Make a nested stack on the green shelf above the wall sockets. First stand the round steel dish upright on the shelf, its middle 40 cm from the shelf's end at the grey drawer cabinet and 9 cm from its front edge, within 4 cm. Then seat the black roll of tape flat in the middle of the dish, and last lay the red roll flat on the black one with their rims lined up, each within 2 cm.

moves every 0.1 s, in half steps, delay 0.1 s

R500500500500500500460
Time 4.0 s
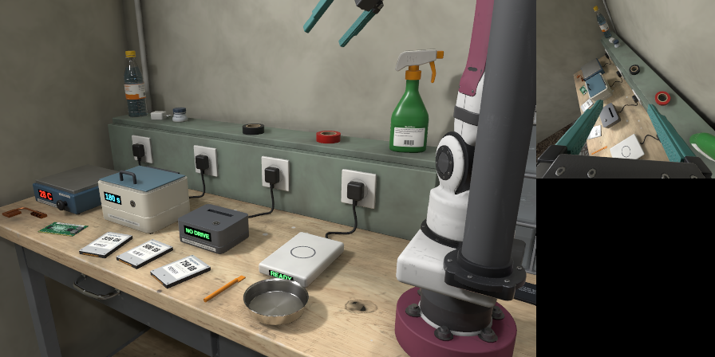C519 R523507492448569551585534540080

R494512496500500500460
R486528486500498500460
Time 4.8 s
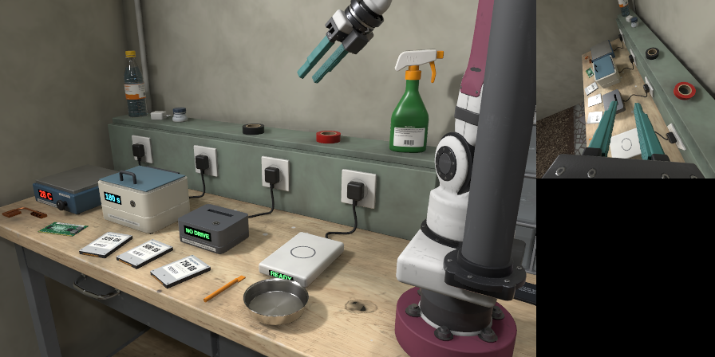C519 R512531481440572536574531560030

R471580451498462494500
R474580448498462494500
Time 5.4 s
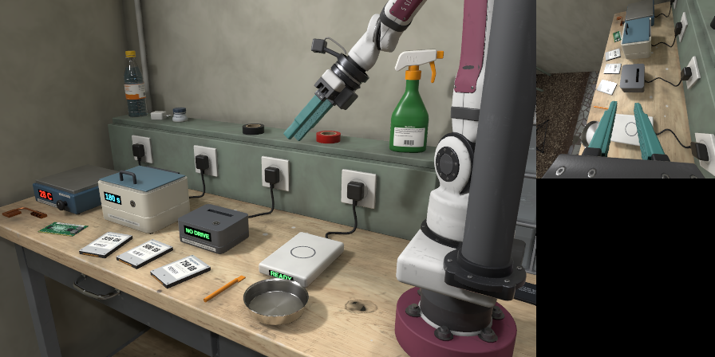C519 R505557462436577507544529585030

R491572433495462493500
R495570431495462493500
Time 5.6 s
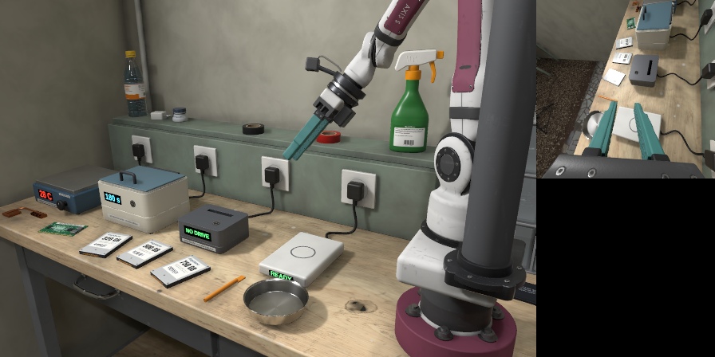C519 R504566455438578497532529590030

R495570431498462494500
R496572433498462494500
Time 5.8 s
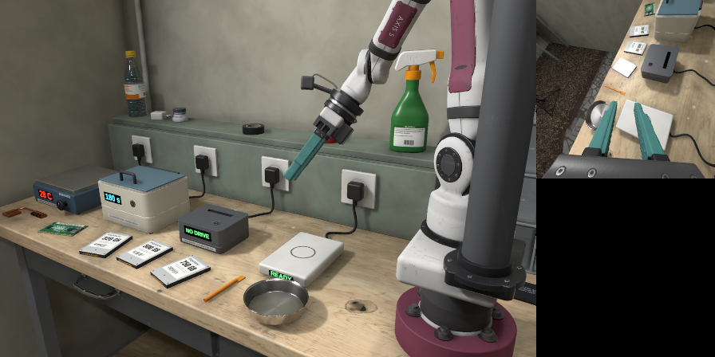C519 R503573447441580488519529594030

R493576436495462493500
R490580440497462493500
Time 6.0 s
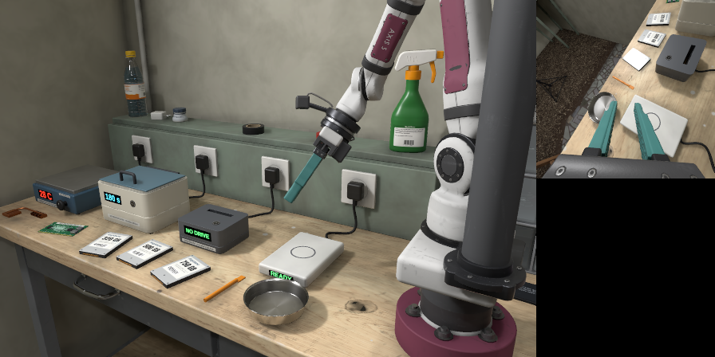C519 R502582440445581478506530595030

R486582447498468494500
R483584457499478496500
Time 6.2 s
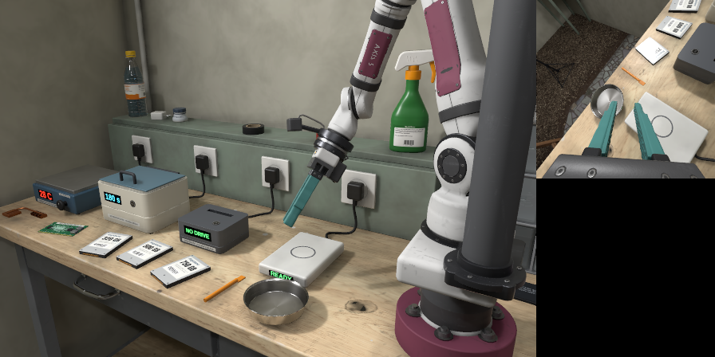C519 R501591434450582471495530595030

R483574472499486498500
R485558484
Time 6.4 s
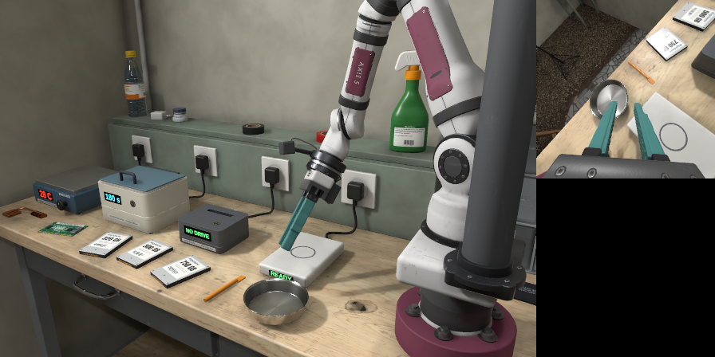C519 R499600430453582468489531594030

R491536493
hold
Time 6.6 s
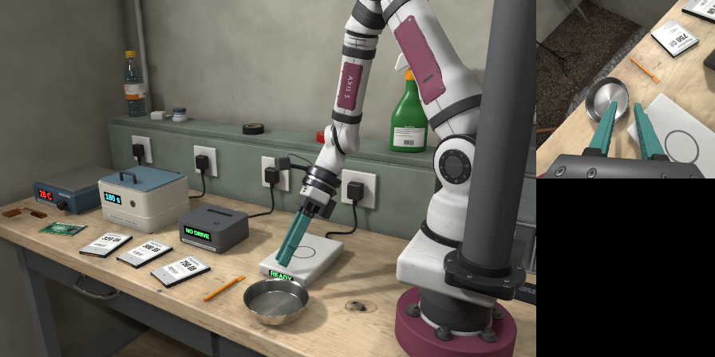C519 R498604429453582467488531594030

hold
R499500503
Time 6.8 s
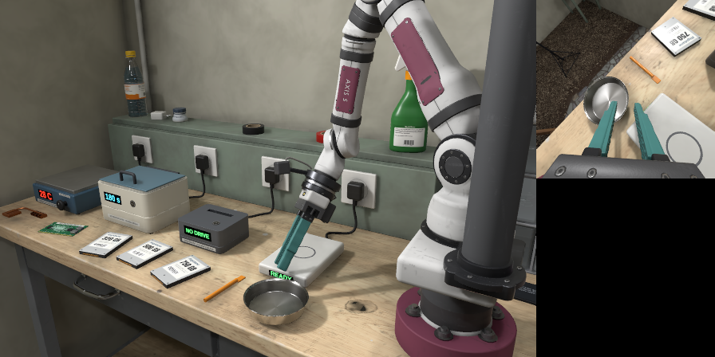C519 R498605429453582468489531594030

R498500501500500500497
R493506498499500498497
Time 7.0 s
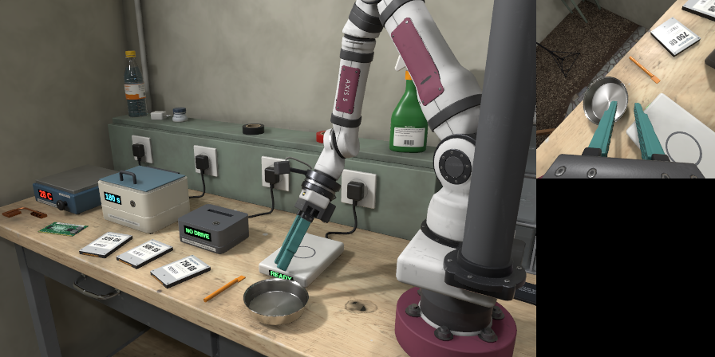C519 R498605429453582468489531594030

R485514495
R482524492
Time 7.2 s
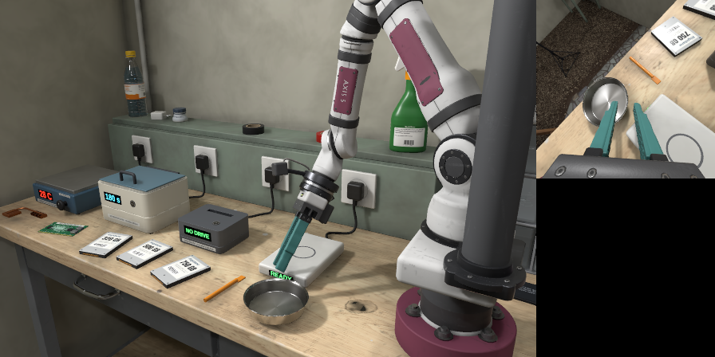C519 R496606429454583467489531594027

R484534491
R487534494
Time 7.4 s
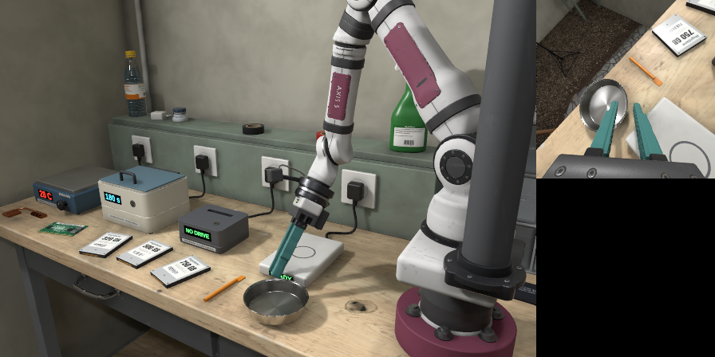C519 R494610428454582467489531594027

R492528495
R495518498
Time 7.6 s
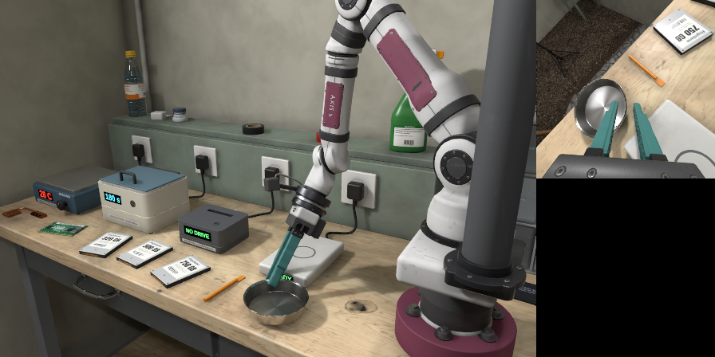C519 R493613427454582467489531594027

hold
R500500500
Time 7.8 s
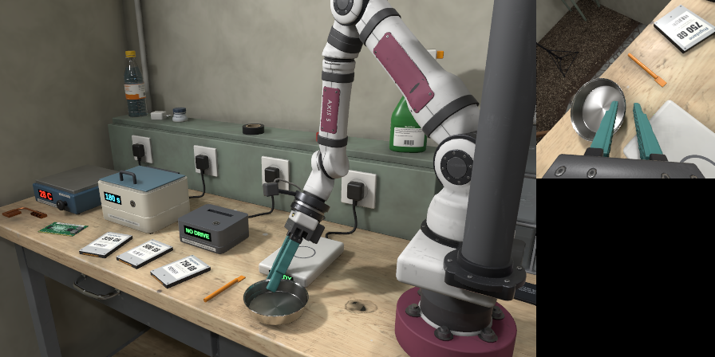C519 R493614427454582467489531594027

R500500500500500500473
R500500500
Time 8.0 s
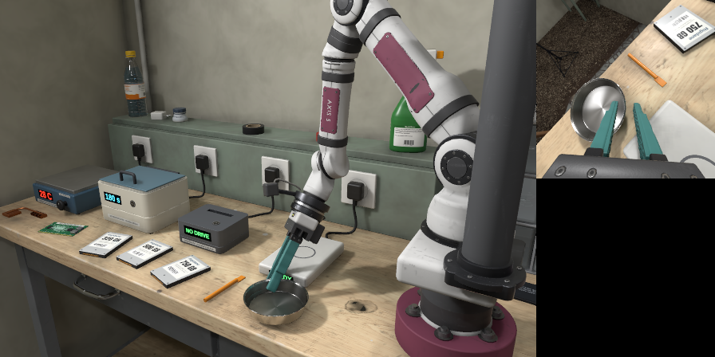C519 R493614427454582467489531594022

hold
hold
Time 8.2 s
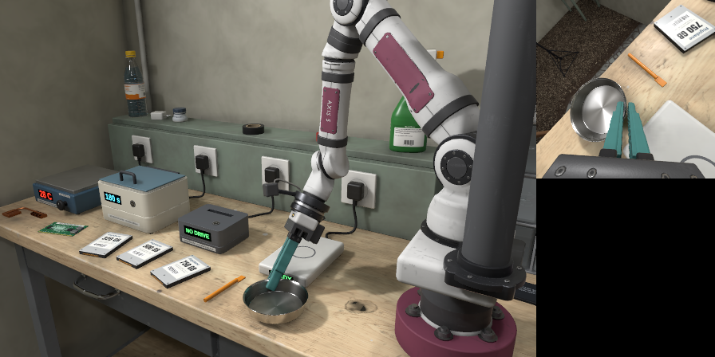C519 R493614427454582467489531594004

hold
hold
R501478502
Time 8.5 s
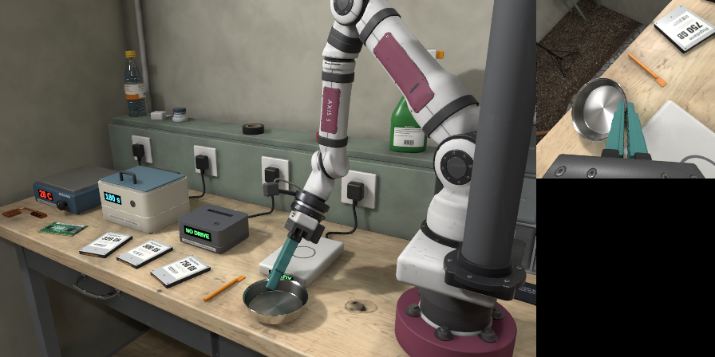C519 R493614427454582467489532594004

R501454504
R502436512500502500500
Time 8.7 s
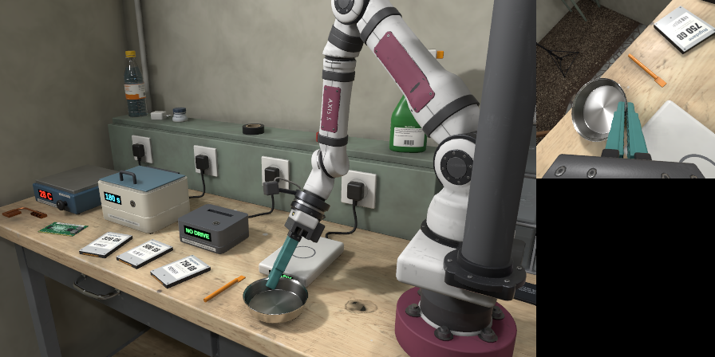C519 R493611427454583468489531594004

R503424525500506500500
R510416543498514501500
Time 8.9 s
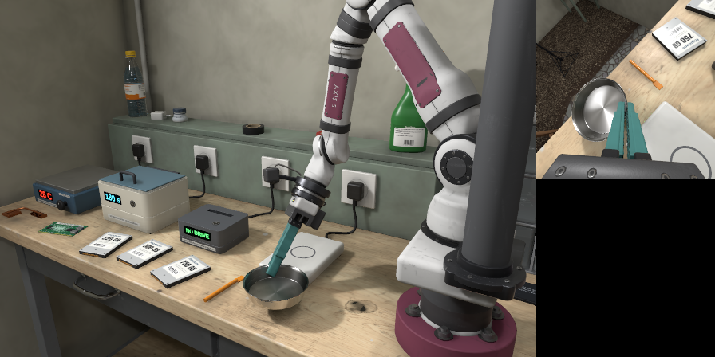C519 R493603429453583469490530595004

R515416561498522501500
R520420574500530500500
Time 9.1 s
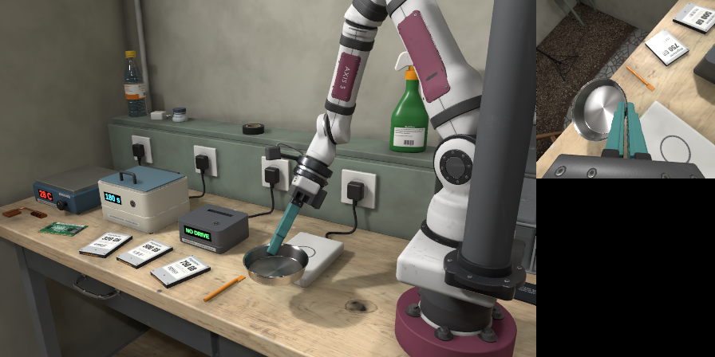C519 R495594435451582471496531595004

R524424579500536500500
R525430582500538500500
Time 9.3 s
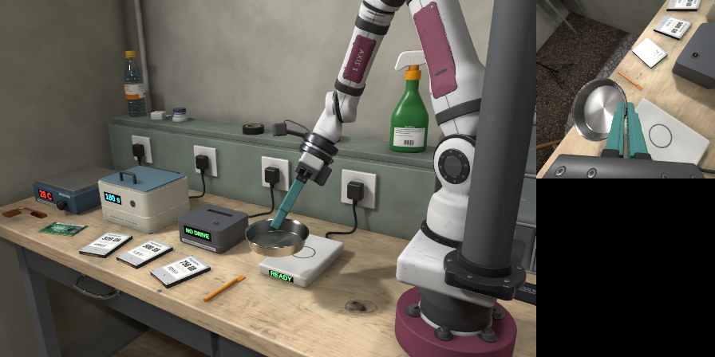C519 R497585443448582478508531595004

R526434584500538500500
R527438586500538500500
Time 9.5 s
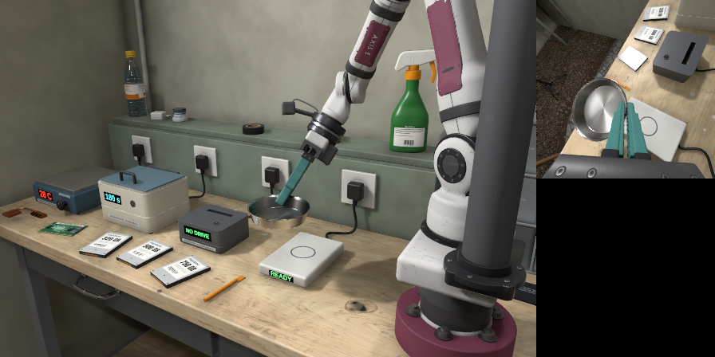C519 R500577452445582485521531593004

R526440589500540500500
R526444591500540500500
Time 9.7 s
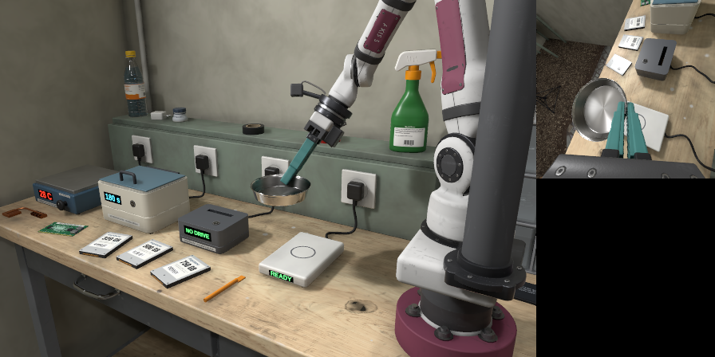C519 R503571461444582493534531589004

R527448592500540500500
R525452593502538499500
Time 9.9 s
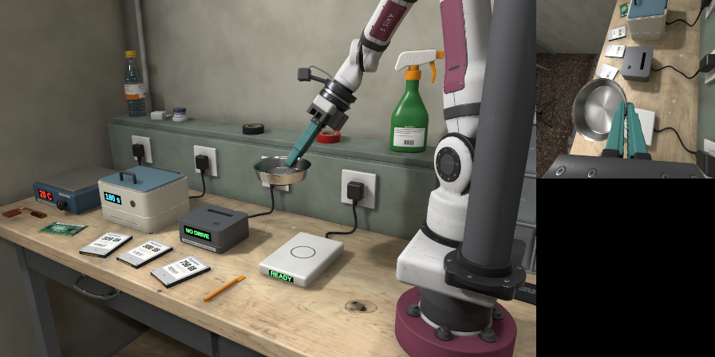C519 R506565471443582501547531582004

R525458593502538499500
R526464595500540500500
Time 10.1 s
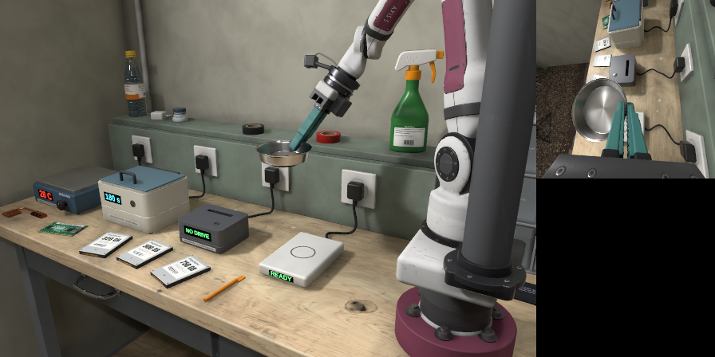C519 R508560481444583509558531575004

R527470597501540502500
R525476598503540501500
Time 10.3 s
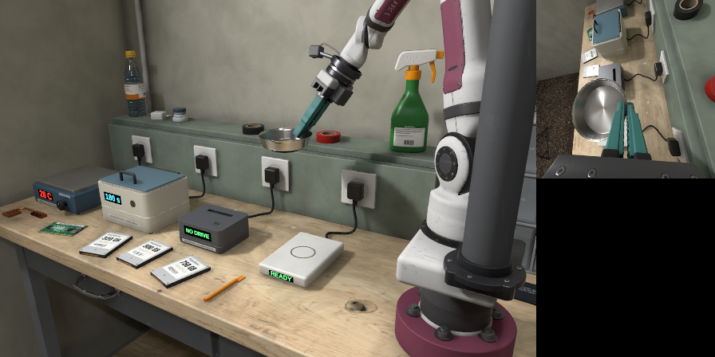C519 R511556492446583517569531565004

R523482598502540499500
R522488596502540499500
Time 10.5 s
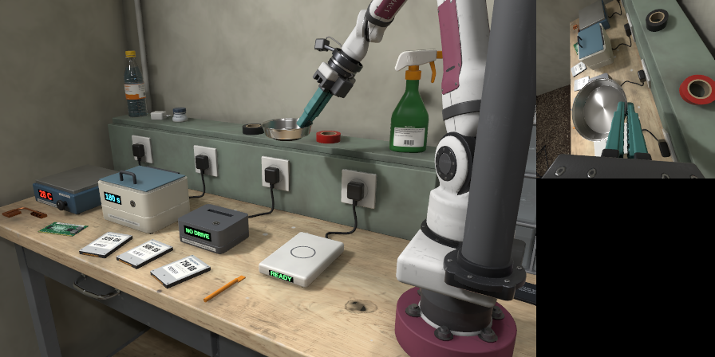C519 R513554502450583525578531555004

R522494596503540501500
R522500596503540501500
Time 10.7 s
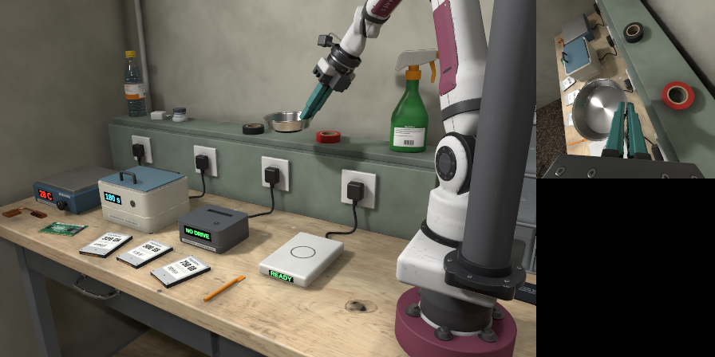C519 R516553513454583532585531543004

R520504597503540501500
R518506598503534501500
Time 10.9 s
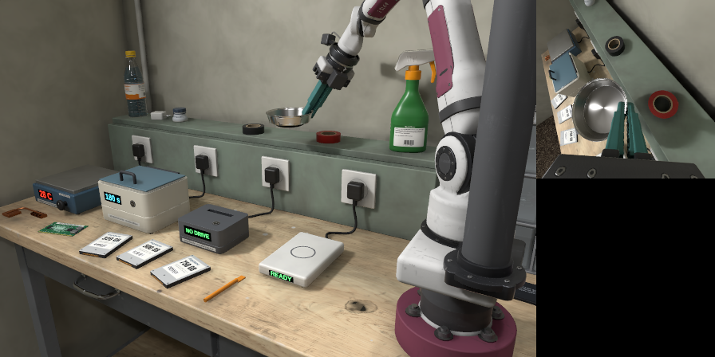C519 R518553523459583538590531530004

R518510596502528499500
R514516587502520499500
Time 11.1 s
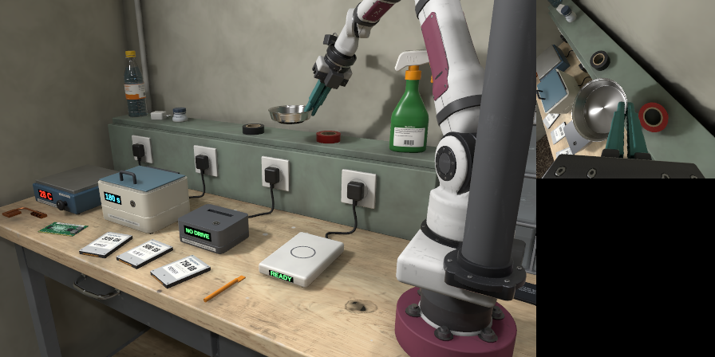C519 R520554534464583543593531519004

R510520571503512501500
R507524547503506501500
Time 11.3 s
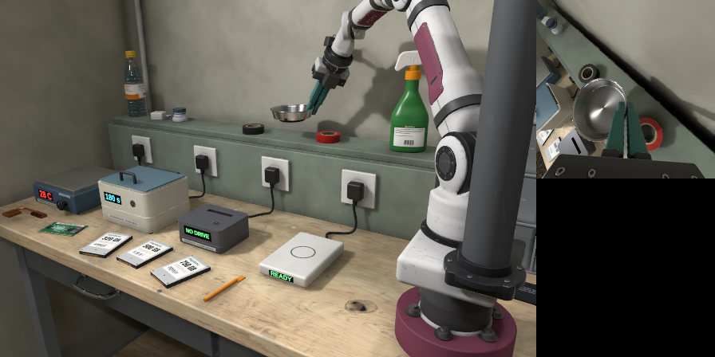C519 R521556543467583545594530513004

R505526524
R502518510
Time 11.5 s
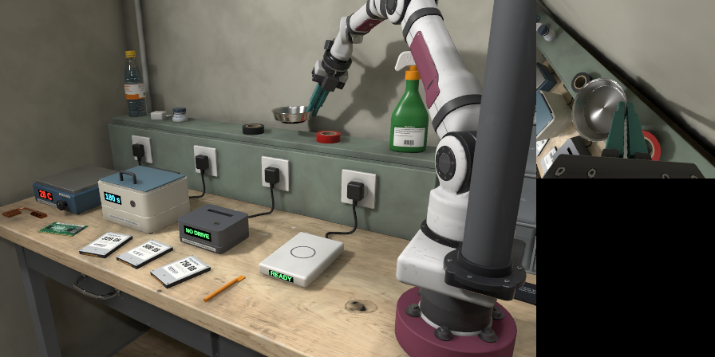C519 R521558547468583546595531512004

hold
hold
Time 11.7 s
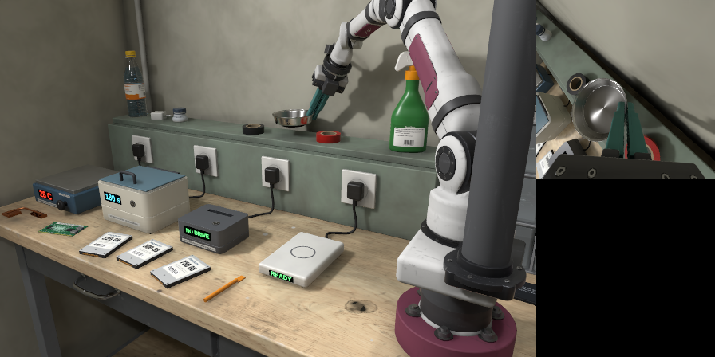C519 R522560547468583546595530512004

hold
R500516500
R500530500
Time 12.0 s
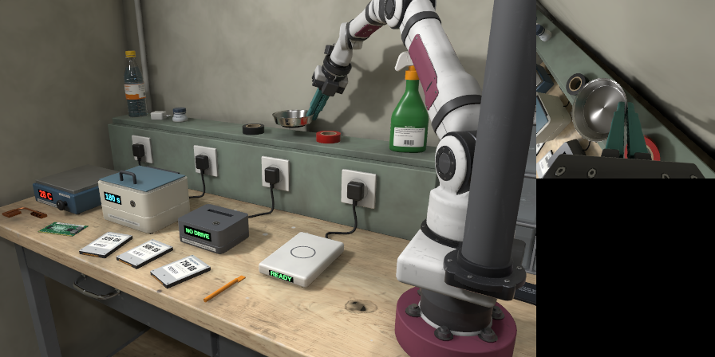C519 R522560547468583546595530512004

R500530500
R499524498
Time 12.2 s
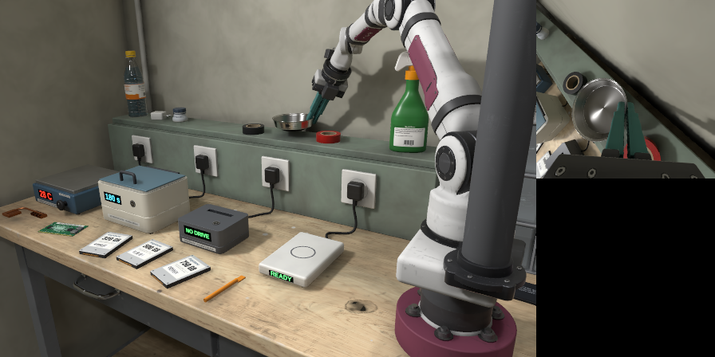C519 R522564547468583546595531512004

R499512498
hold
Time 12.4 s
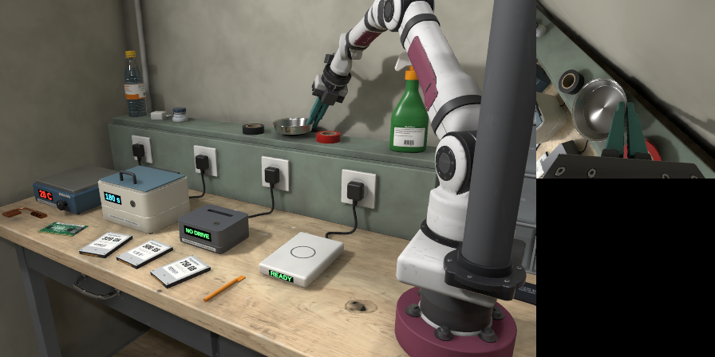C519 R521566547468583546594531512004

hold
R501500502501500502516
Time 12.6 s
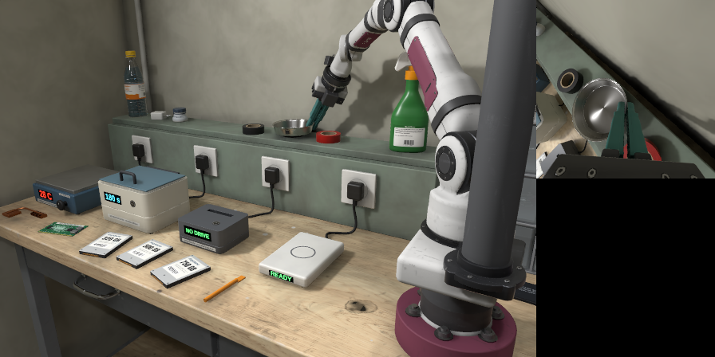C519 R521566547468583546595531512004

hold
hold
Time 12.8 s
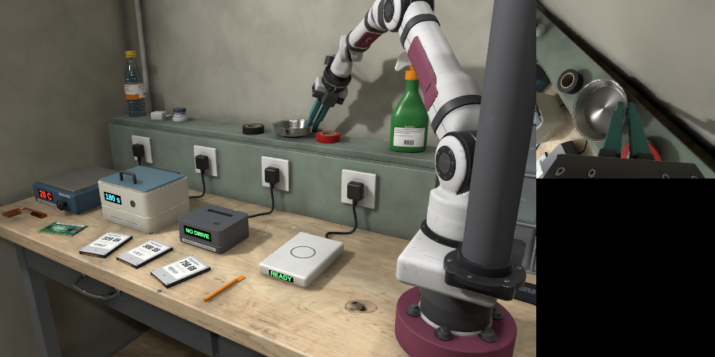C519 R522567547467582546594531512020

hold
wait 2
R504482494
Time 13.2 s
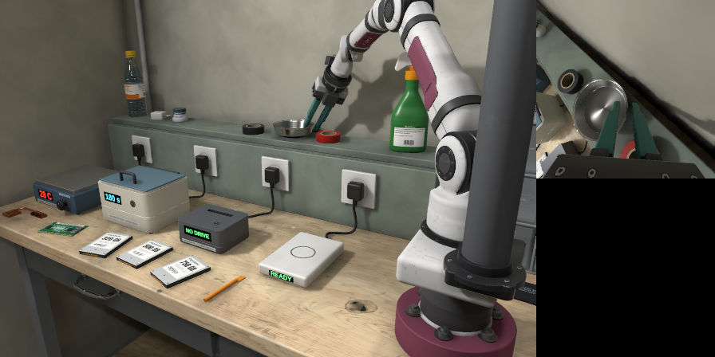C519 R522567547467582546594531512020

R506464489
R500456489499500498500
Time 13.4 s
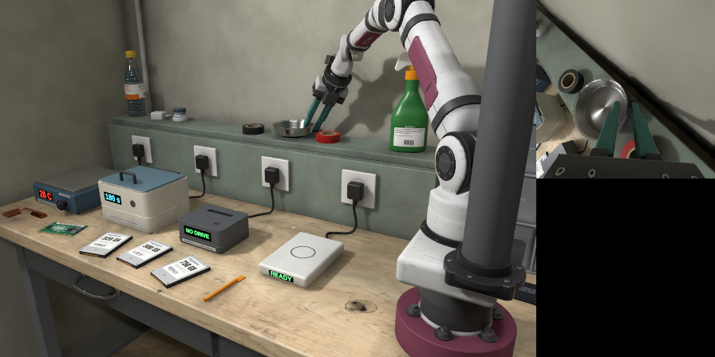C519 R522564547467582547594531512020

R490454491501498497540
R473464497505492496540
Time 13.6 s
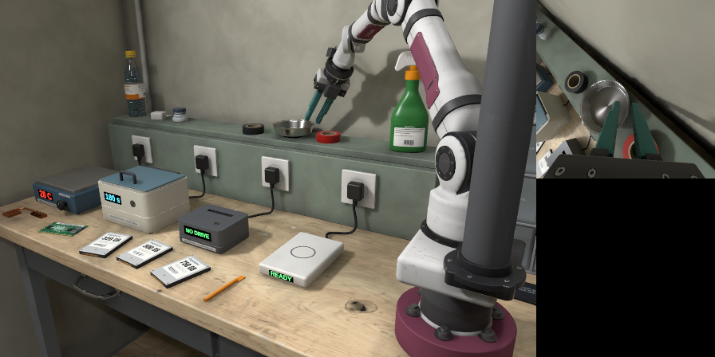C519 R522559545468582546594531512020

R455480506508486493540
R439492513512478491540
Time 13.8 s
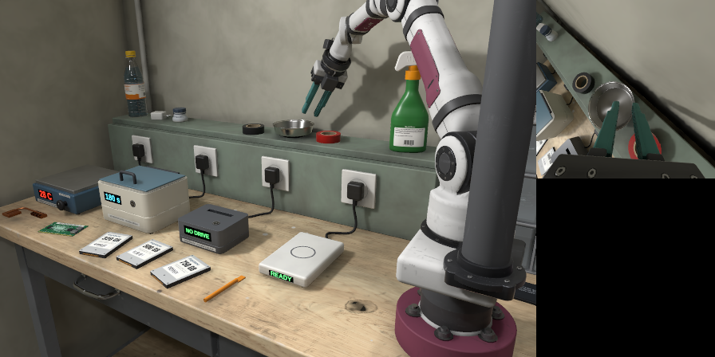C519 R518555545467582547595528516037

R429498517515474490536
R425500518517472487500
